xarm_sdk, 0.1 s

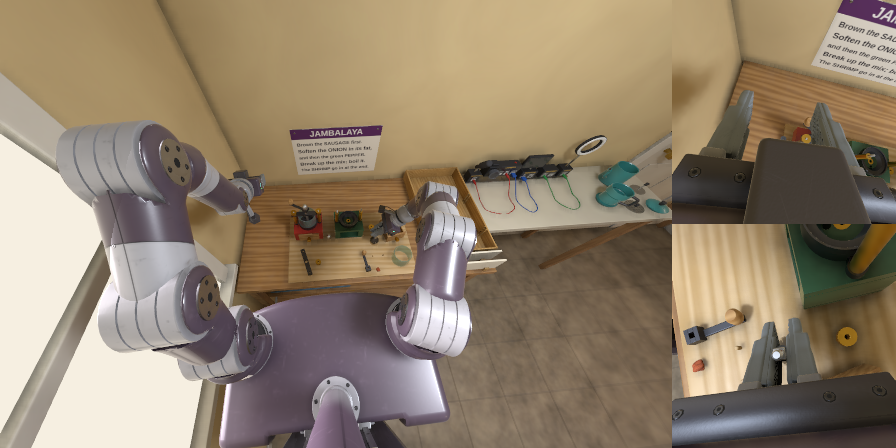R 488 -228 961, 4 59 -81, 100 -8 -1, 12. L 536 215 1297, 82 5 -57, 6 -100 0, 60. Base. Camera 12 -8 1839, 52 -5 -85, -10 -100 0
right.set_servo_cartesian([487.6, -228.0, 960.6, -179.4, -36.1, 85.1])
right.set_gripper_position(108)
left.set_servo_cartesian([535.9, 214.7, 1296.7, -179.8, -55.1, 3.1])
left.set_gripper_position(543)
base.move(0.0, 0.0, 0.0)

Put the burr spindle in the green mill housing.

right.set_servo_cartesian([487.8, -228.6, 974.5, -179.5, -36.1, 85.2])
right.set_gripper_position(0)
left.set_servo_cartesian([535.9, 215.0, 1296.7, -179.9, -55.1, 3.2])
base.move(0.1, 0.1, 0.0)
